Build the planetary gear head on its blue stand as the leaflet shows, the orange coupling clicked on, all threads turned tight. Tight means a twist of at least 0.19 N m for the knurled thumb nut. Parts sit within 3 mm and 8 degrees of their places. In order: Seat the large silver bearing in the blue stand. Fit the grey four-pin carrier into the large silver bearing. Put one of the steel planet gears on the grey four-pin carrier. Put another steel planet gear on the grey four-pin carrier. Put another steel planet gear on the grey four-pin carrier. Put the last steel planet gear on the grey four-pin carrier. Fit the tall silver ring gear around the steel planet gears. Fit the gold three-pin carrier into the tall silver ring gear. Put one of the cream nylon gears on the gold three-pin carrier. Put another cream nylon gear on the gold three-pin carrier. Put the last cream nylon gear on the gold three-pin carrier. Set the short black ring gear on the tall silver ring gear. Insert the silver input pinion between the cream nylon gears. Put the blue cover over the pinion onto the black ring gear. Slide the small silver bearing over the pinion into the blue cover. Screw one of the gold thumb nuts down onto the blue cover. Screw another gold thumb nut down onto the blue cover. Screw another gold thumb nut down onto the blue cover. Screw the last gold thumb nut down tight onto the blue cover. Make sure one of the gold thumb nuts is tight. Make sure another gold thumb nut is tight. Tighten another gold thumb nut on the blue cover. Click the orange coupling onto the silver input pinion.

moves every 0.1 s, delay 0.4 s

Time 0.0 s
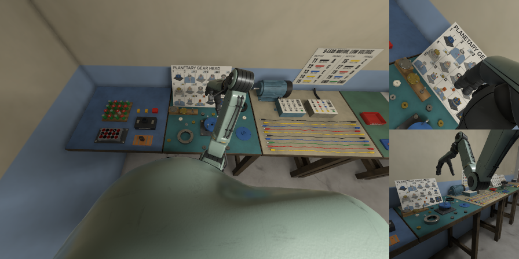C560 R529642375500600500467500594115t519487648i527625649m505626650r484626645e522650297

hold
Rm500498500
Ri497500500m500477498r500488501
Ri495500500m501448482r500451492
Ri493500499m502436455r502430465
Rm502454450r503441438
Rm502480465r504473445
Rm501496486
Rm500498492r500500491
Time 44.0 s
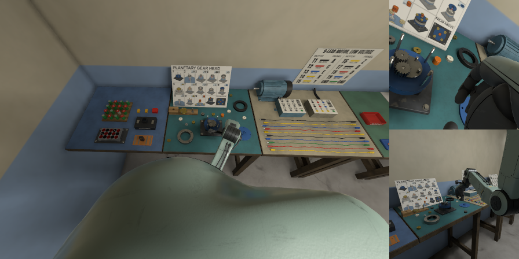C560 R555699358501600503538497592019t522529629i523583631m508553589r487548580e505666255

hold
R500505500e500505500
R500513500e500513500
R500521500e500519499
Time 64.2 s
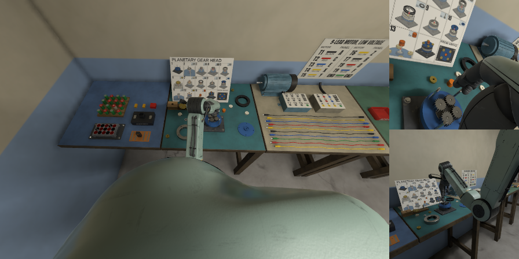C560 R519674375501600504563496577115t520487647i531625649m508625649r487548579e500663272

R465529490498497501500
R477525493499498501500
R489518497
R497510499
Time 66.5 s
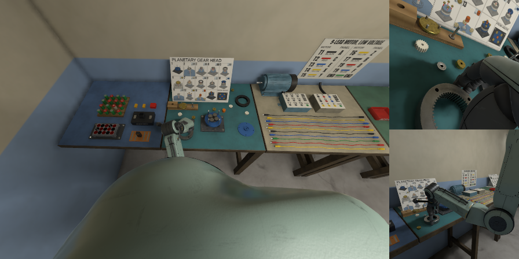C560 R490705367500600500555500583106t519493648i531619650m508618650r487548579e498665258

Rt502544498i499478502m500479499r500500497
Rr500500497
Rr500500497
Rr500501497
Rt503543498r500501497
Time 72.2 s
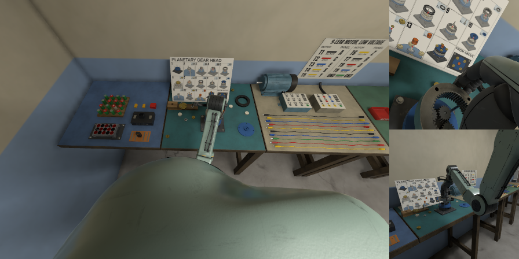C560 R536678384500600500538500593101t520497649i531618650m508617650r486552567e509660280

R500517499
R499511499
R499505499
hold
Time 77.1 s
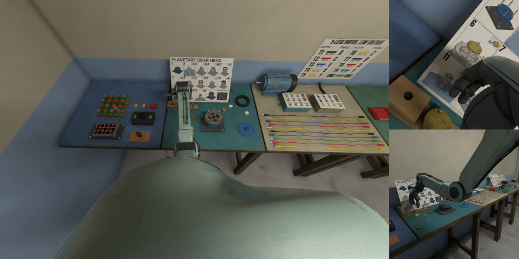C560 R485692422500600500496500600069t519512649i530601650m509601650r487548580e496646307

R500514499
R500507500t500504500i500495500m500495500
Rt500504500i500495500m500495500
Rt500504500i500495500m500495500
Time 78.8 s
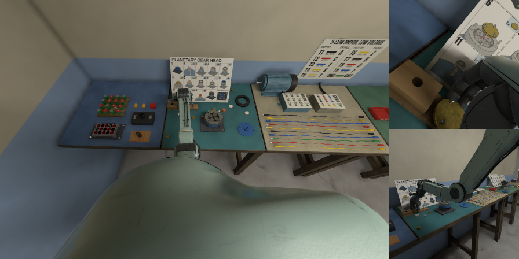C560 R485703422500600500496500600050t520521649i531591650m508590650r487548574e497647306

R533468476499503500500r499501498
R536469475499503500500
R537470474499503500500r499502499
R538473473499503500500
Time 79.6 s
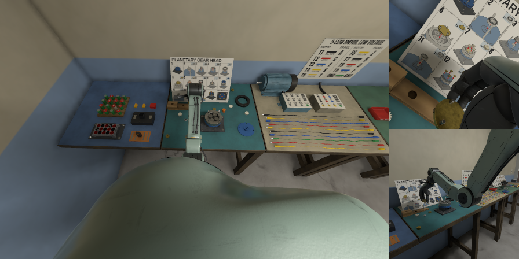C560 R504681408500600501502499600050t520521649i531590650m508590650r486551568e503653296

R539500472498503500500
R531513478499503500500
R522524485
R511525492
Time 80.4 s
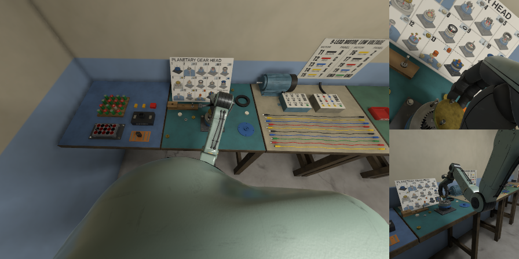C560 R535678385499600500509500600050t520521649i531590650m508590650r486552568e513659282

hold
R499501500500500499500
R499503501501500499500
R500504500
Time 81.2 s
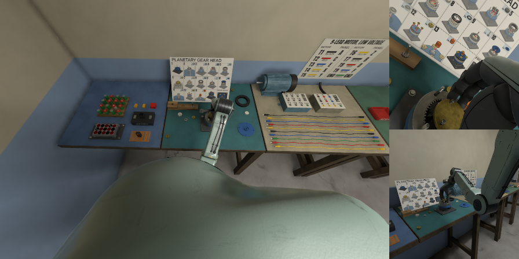C560 R536683385500600501509499600050t520521649i531590650m508590650r486552568e512660279

hold
R500501499t501514498i499492499m500493498
Rt500505500i500497500m500497500
Rt500499500i500501500m500501500
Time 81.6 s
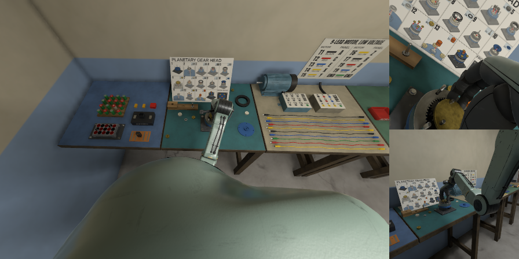C560 R536684385500600501509499600050t520521649i531590650m508590650r486552568e512660279

hold
Rt500499500i500501500
Rt500499500m500501500
Rt500496500i500503500m500503500
R499500500t500493500i500504500m500506500r500499503
R499492500m500504500r500499506
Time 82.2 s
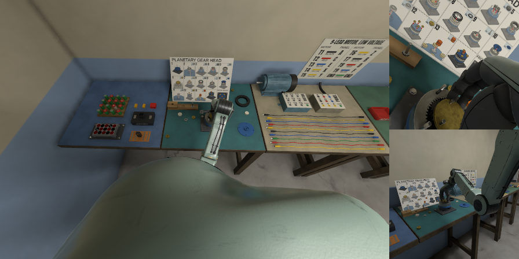C560 R536684385500600501509499600053t519520649i531592650m508592650r486552568e512660279

R500483500r500499506
R501479500t500501500r500499506
R500480500r501498505
R500488501r501498505
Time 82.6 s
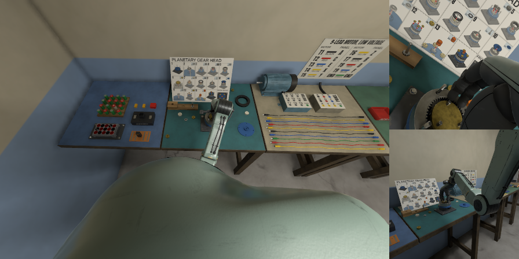C560 R536684385500600500509500600060t519516649i531595650m508596650r486551570e512660279

R500496501
hold
hold
Rt500499500i499502500m500499499
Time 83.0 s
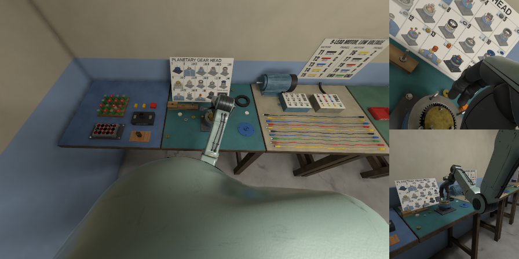C560 R536676385501600501509499600062t519515649i531596650m508597650r486549577e513659282

Rt500493501i497509501m499487494
Rt500483501i494519501m498468477
Rt500478500i492520500m499461456
Rt500479498i493516498m501473451
Ri495510497m501489466
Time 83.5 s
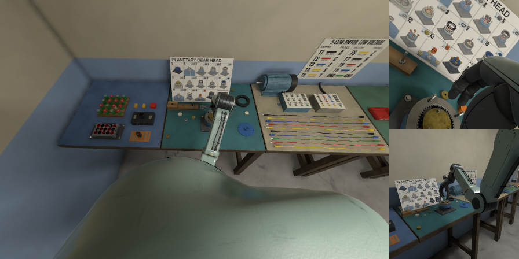C560 R536675385500600501509499600062t520515649i531597650m508596650r487548580e513659282

Rm501497485
Rm500499495
hold
hold
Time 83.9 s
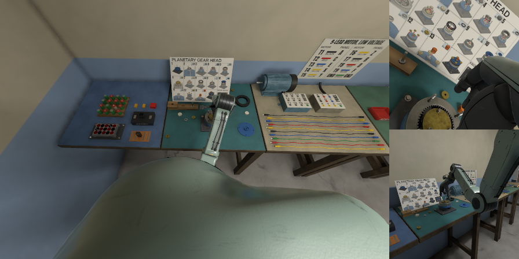C560 R536675385500600501509499600076t519492649i522620650m507555606r487548580e513659282

hold
R498498500500501500500t500508502i499496501
R495496501500503500500t500511502i499493501
R489497504500505500500t500513501i499491500
R483500506500508500500t500511500i500493499
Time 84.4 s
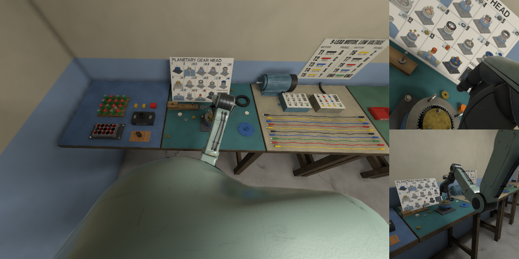C560 R536675385500600501509499600082t519487647i520623649m507552590r487548580e513659282

R478503507500511500500t500509499i500495498
R476505508500512499500t500509499i500495499
R475507508501512499500t500508498i500493500
R474508508501513500500t500509492i500491496
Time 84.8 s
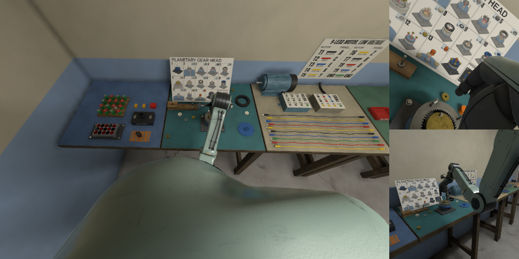C560 R531675387500600501517499598061t520501649i519611651m507552590r487548580e511659283

R474508508500513500500t502511484i501489490
R474508509500513500500t502510483i502490485
R474509509501513500500t502507488i502491485
R474509509501512500500t501507495i502491491
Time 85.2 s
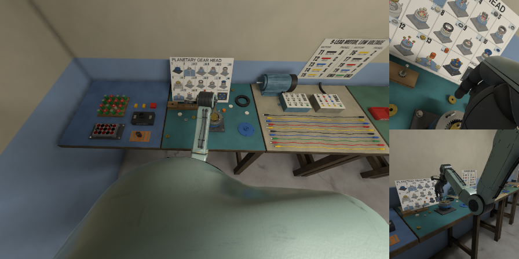C560 R522677390501600501534499594048t520511647i519604650m507552590r487548580e506659283

R475509509500512499500t500503498i499501501
R475510508500513499500t500506499i500499501m500500498r500500499
R474511508501513500500t500498500i501499498m500500499r499500500
R474511509501512500500t500501500
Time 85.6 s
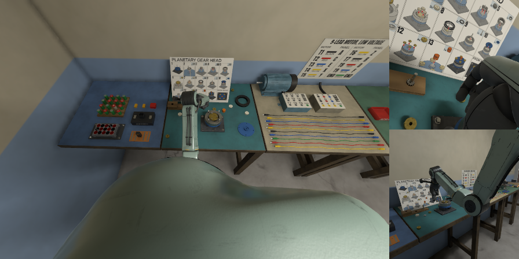C560 R510681394501600501552498585028t522524630i522590632m507552590r487548580e500658285

R475512508500512500500t500501500m500500501r500500501
R475512508500513500500t500501500
R474513509500513500500t500502499i500496499m500500499r500500499
R475513509501512500500t500499500i499499500m501500500r500501500
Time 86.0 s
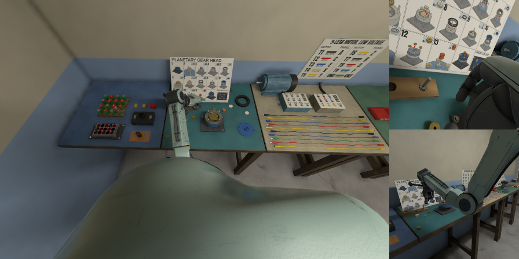C560 R499686398502600502568497573023t522527629i522587631m507552589r486548579e494656290

R477513507501511500500t501500500
R481513506500510500500t500504499i500497499m500500499r500500498
R487511504500506500500t500501500i500499500m499500500r500499500
R493509502500503500500t500502500i500498500
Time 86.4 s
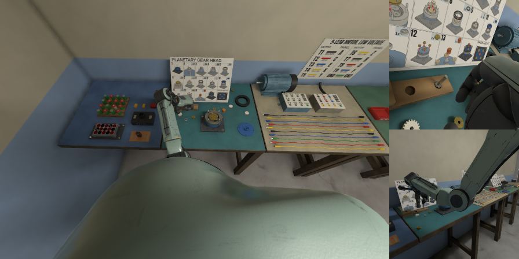C560 R487692402503600502582497557020t522529628i523584630m508552589r486548579e486650299

Rt500499501i500501501m500500501r500500501
Rt500499501
R500500500
hold
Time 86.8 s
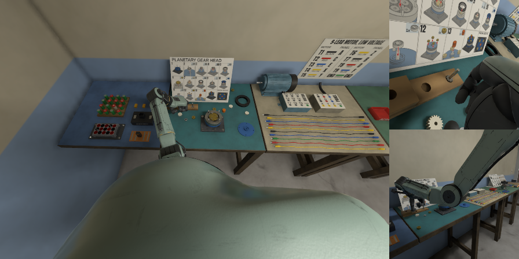C560 R481697404503600501588496548018t522530628i523583630m508552589r486548579e482647303

R500501500
R500505500
R500512500
R500519501
R500522501
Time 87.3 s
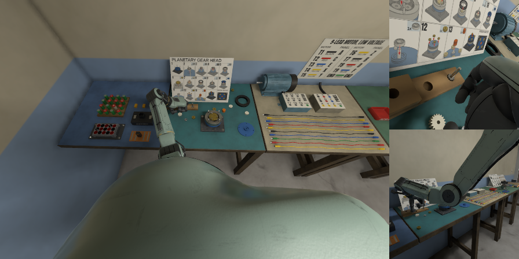C560 R480697404503600502588496547019t522529629i523584630m508552589r486548579e481646304

R500519500
R500512500t500502500i500499500
R500506500t500505500i500495500
R500502500
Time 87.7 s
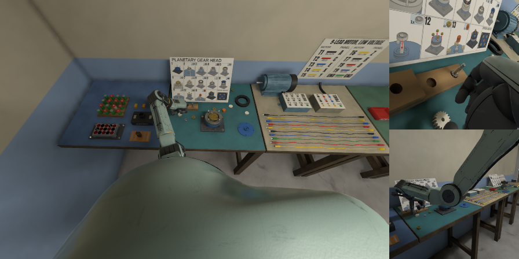C560 R480704404503600501588496547019t522529629i523584630m508552589r486548579e481646304

Ri501495500
Ri501495500
Rt500501500i501495500
R500500500t500502499i500495500
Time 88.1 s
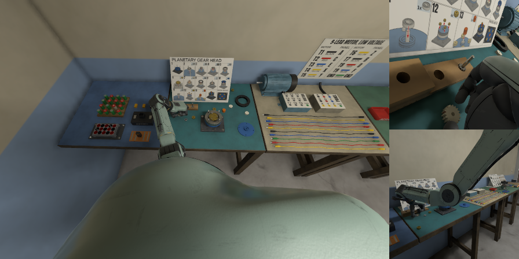C560 R480709405503600502588496547015t522532629i523581630m508552589r486548579e481646304

Rt500503499i500495500
Rt500499500i499500500
Rt500502499i500497498m500500499r500500499
Rt500506498i501494497m500500496r500500497
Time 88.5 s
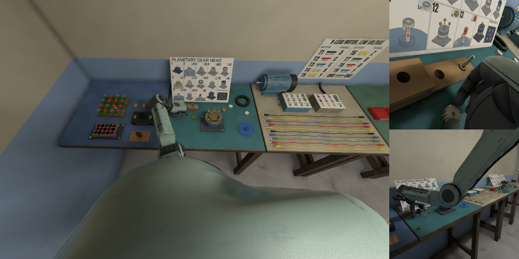C560 R480709404503600502588496547010t522535629i524576630m508552589r486548579e481646304

Rt501508496i502492496r500500496
Rm500500496
R500499500t501509496i502490496m500500496r500500497
R500493500m500500496r500500497
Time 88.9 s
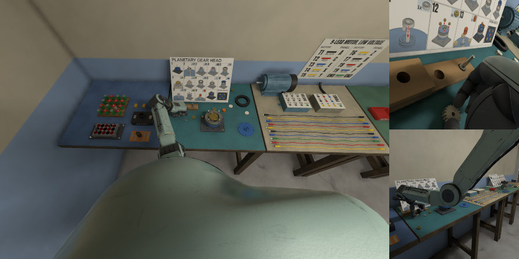C560 R480709405503600502588496547009t522535629i524574631m508552589r486548579e481646304

R502485499m500500496r500500497
R510475497500499500500m500500496r500501497
R519467494500498500500m500500496r500501497
R528465491500497500500
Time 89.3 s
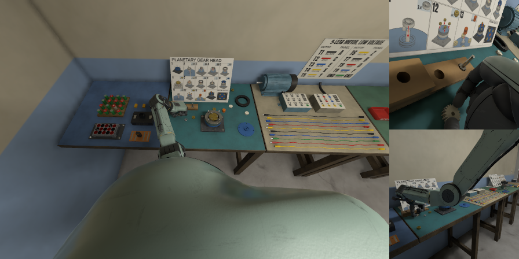C560 R480708404503600501588496547008t523536629i524574631m508553583r486548575e481646304

R535468489500496500500m500501497r500501497
R539473487499495500500
R541476486499495500500
R543479487500495500500r500502499
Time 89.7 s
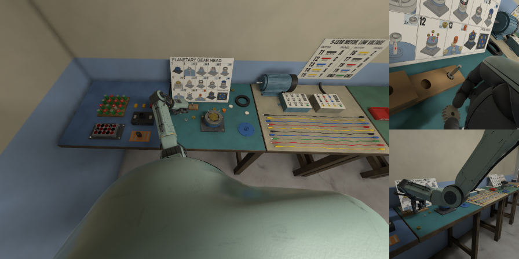C560 R485698403503600502587496549008t523536629i524574631m508553579r486549571e484648301

R544481486500495499500
R544483485500495499500
R545486485499495500500
R546489486499495500500
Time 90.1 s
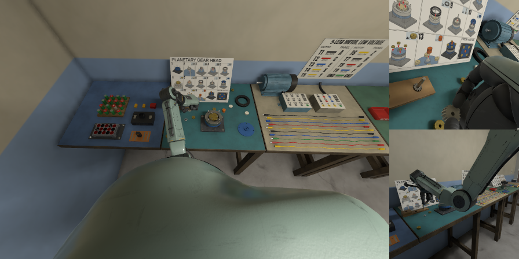C560 R501685398502600502583497555009t523536629i524574631m508554576r486550568e492653295

R546492486500495499500
R542498486500495499500
R537504487500496500500
R525508492500497500500
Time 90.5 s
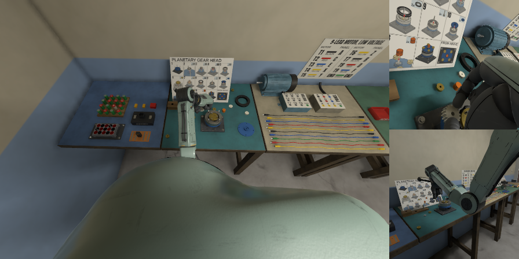C560 R521678391502600502579497562009t523536629i524574631m508554576r486552567e500657289

R511510496
R503507499
hold
hold
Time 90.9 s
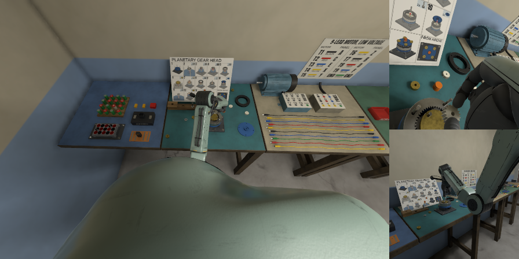C560 R541677385502600502573497568009t523536629i524574631m508554576r486552568e507659283

hold
R500504500501500499500
R499508501501500498500
R499509501
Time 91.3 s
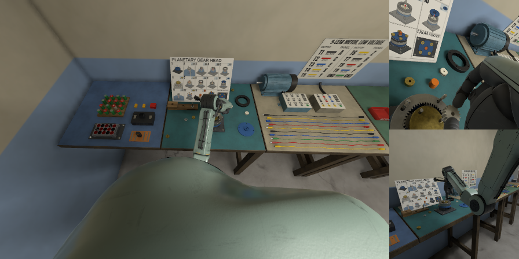C560 R542680384502600502573497568009t523536629i524574631m508554576r486552568e508659282

R500509500
R500508500
R500505500
R500504500
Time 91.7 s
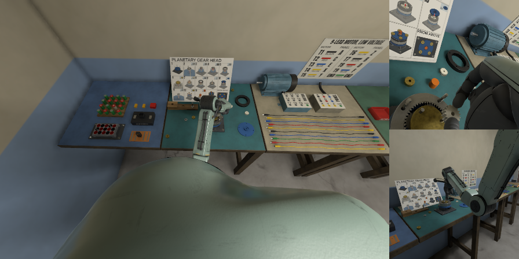C560 R542682384504600503573495568009t523536629i524574631m508554576r486552568e507660281

R500504499
R500503499
R500501500
hold
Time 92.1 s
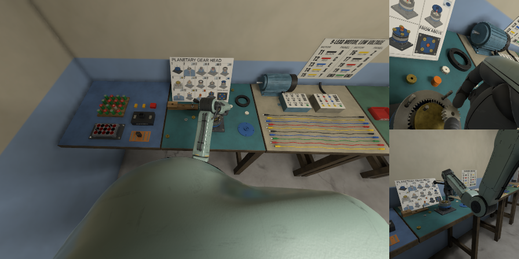C560 R542684384504600503573495568009t523536629i524574631m508554576r486552568e507660280

hold
R500502500t500504498i501495497
R500505500t500500499i500499500
Rt500499500i500501500
